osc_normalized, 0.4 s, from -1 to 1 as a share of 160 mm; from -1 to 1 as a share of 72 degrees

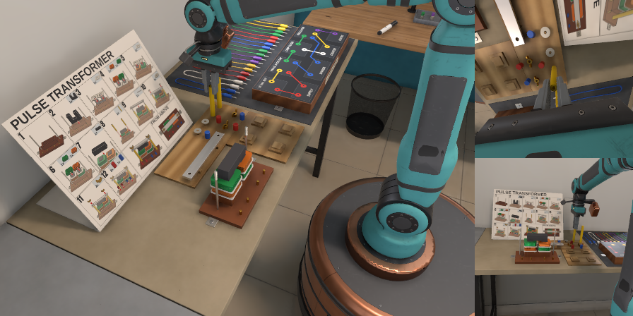R 582 -275 97, 0 0 -100, 87 -49 0, 13. Camera 575 638 726, -5 -71 -70, -100 8 0

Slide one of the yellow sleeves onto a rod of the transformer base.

[-0.013, 0.040, 0.364, 0.000, 0.000, 0.000, 1.00]
